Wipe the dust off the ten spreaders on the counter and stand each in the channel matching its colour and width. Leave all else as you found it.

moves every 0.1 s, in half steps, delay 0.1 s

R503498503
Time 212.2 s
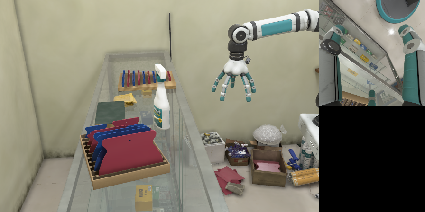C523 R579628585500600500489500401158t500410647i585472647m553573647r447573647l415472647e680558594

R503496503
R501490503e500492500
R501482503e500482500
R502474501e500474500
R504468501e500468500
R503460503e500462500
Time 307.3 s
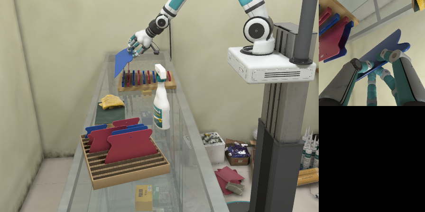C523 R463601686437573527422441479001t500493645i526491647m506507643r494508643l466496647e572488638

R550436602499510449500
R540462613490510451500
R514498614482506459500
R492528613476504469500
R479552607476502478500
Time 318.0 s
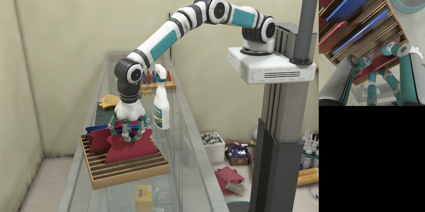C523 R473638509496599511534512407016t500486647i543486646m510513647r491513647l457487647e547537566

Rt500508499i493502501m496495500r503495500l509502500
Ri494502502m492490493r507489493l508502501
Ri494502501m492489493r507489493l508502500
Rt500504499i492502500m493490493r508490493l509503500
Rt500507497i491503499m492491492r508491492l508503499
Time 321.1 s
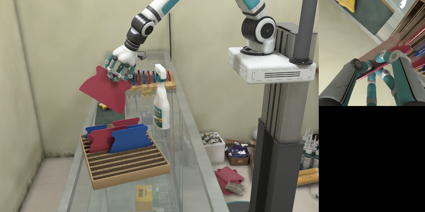C523 R450609581445583502480489403000t500493646i523492646m506507644r494507644l476492645e560494607

R492560625444532518500
R497554621442530517500
R504546621444528518500
R508542620444526518500
R516540622442522517500
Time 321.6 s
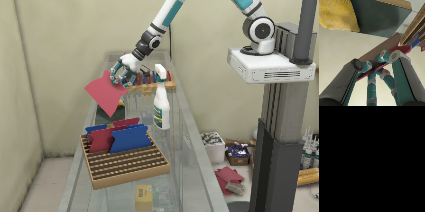C523 R448623612430569479462440430000t500493646i523492646m506507644r494507644l476492645e552499626

R522540622443516515500
R529538614446510512500
R531534600449506509500
R527524575460504506500
R518516550474502504500
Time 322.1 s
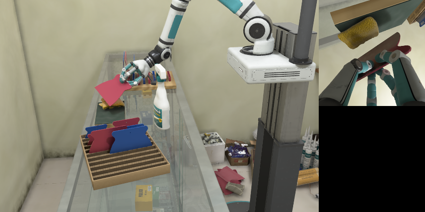C523 R454633641421546460463411472000t500493646i523492646m506507644r494507644l476492645e544513651

R510506522487502502500
hold
hold
R501498498
R500502500
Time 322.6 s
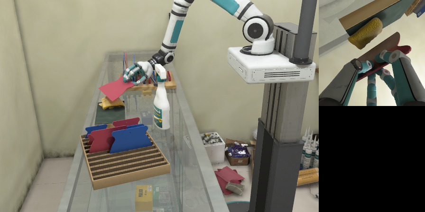C523 R456634645420541457464409481000t500493646i523492646m506507644r494507644l476492645e544516654

R500524500
R501548498
R501570498499500502500
R501574498499498502500
R506566495500496500500
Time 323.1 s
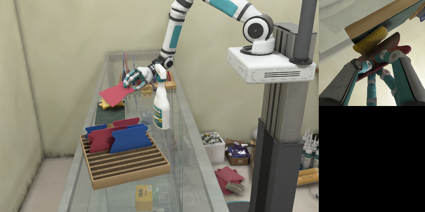C523 R455646645420540456465409481000t500493646i523492646m506507644r494507644l476492645e538527657

R512548489500492500500t500501499i505499501l497499502
R529528469499480497500i509498502l495498503
R546514454497468495500t500502499i511498502l494500503
R557502453495462494500t500505497i511502501l493505502
R560500462496464492500t500507496i506507500l494509501
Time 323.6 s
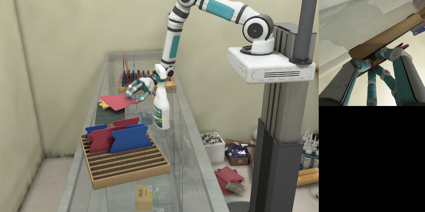C523 R461655638428540442468408477003t500491647i531486648m506507644r494508645l472487648e536534659

R551500476497472495500t500510495i499511499l498510499
R535500488499482496500
R509500497499494496500
R486498504501506498500
R464500516503520499500
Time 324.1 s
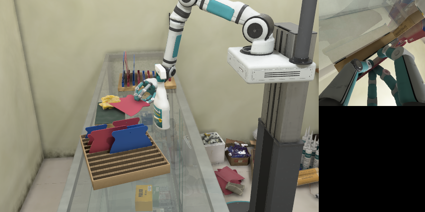C523 R469655634439540431470408474003t500492647i533487648m506508644r495510645l469495648e536534661

R449500528504532501500t500502498l507494498
R442500545506542502500t500503497l510493497
R445500562508548502500t500505496l511494496
R457498577508550501500t500508495l509499496
R472498581508550501500t500510494i498507499l504507498
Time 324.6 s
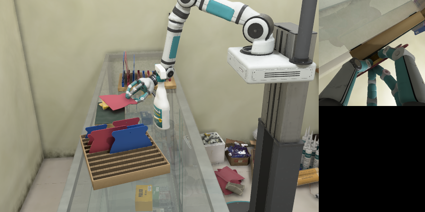C523 R455655645419539456466408480003t500491647i533490648m506508644r494508644l477484645e535534659

R490498579508546501500t500512494i497504499l500510500
R503500570508540501500
R510500554507530498500t500503499l493508502
R510498535505518497500t500504498i497503499l491507503
R504498508503504499500t500506497i497503499l490507503
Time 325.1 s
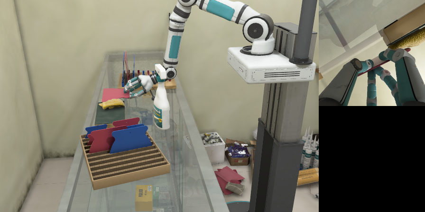C523 R453655663409540486462408488003t500492647i532493647m505509644r494507645l476485646e536532659

R497500484501492498500t500508496i496504499l491507503
R493500456499480497500t500509495i496504499l493508501
R493498435497468497500i495504499l496509500
R506498420497458497500
R520498416495454494500t500502499l502508498
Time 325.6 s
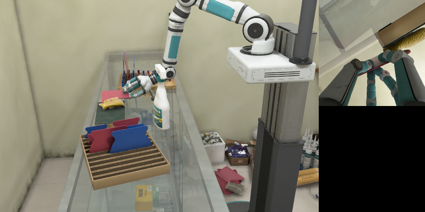C523 R452655654413539471464408485003t500493646i529495647m504509644r492508645l471485648e535534658

R534500418495454494500t500503498i496504499l504512497
R541500425495454494500t500504496i495505498l505512496
R542502434496458492500t500505496l505512496
R536502444496466492500t500506495l505512496
R528502458498474493500t500507496i495509497l503511498
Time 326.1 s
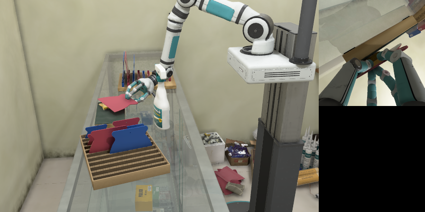C523 R460655634431540440468408476004t500492646i528491648m505509644r493510645l475492645e534534657

R520502475497484495500
R506500494499496496500
R494500511501506496500
R480500529503516499500
R471500545504528501500t500500501l497493502
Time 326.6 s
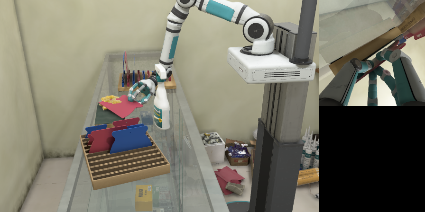C523 R462655631435540436469408475004t500494645i527491648m506510645r495511646l475496645e534534657

R464500560506536502500l494488503
R462500568508542502500t500502501l492487503
R463498572508544502500t500504500l493492502
R464498573508544501500t500506498i497507498l491501503
R470498568508540501500t500509495l498510500
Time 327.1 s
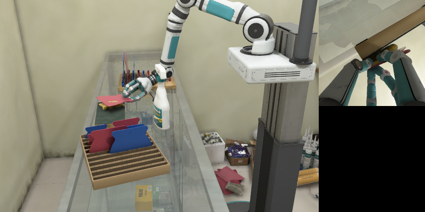C523 R452655648416539462465408482003t500490649i526495647m505509644r494505644l469480648e535534657

R479498559506536500500
R488498544504526499500t500504495
R493498529504516499500t500502496i498505499
Rt500503495
R501500504502504501500t500506494
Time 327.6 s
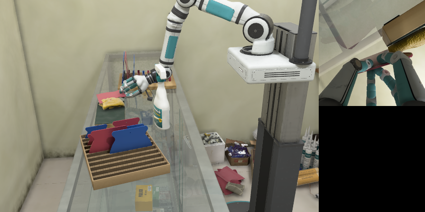C523 R447655661410540484462409487002t500491646i525496646m505508644r494505644l468484649e534534657

R502500501t500509495
Rt500510497
R503494499
R503474499
R501448498
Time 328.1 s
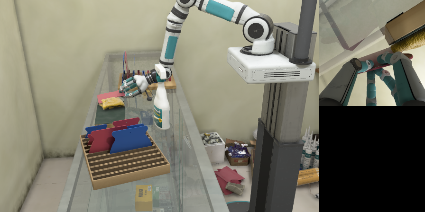C523 R447654661409540486462409487002t500493646i525497647m504509644r493506644l468485649e535532656

R502422501503500499500
R502406507505502497500l500503500
R506396527513514493500
R513394550521528488500
R524398564522536482500
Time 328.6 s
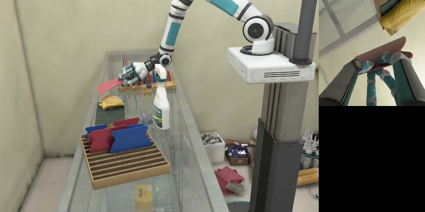C523 R447633665410544495457411484001t500493646i525497647m505509644r494506644l467487649e546510650

R530402570519536479500
R535404574514534477500
R537406577510530474500
R541406576507522471500
R545406577505518466500
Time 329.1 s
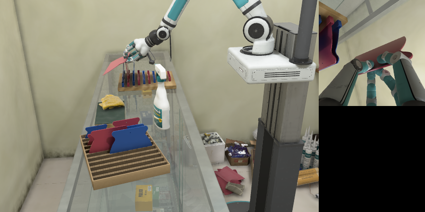C523 R456608685425560526436425487001t500493646i525497647m505509644r494506644l467487649e566492641

R551410583503514459500
R557418591499508451500
R562444608493504443500
R558476615487500441500
R538516613480496450500
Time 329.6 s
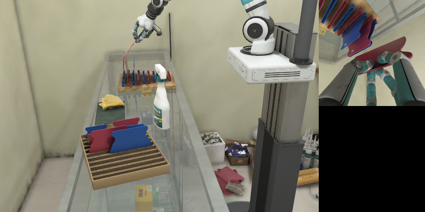C523 R471590708458586529410458494001t500493646i525497647m505509644r494506644l467487649e573489645

R517546606475492459500
R501570597476492469500
R489578587481494479500
R484580577485496487500
R482578570488496492500
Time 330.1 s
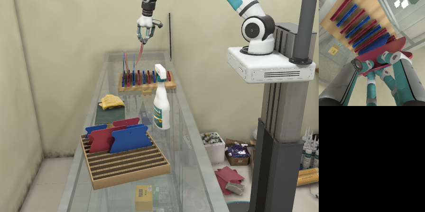C523 R473605734485598509401486493001t500493646i525497647m505509644r494506644l467487649e555513668

R484564556492498498500
R488544538496498501500
R494520519
hold
R503496499
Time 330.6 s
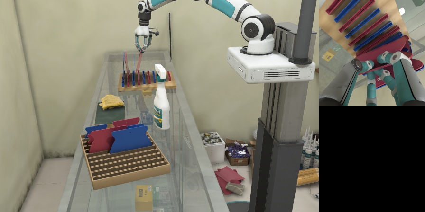C523 R470618745488599502401488492001t500493646i525497647m505509644r494506644l467487649e550529676

hold
R503498499
hold
hold
R502498494
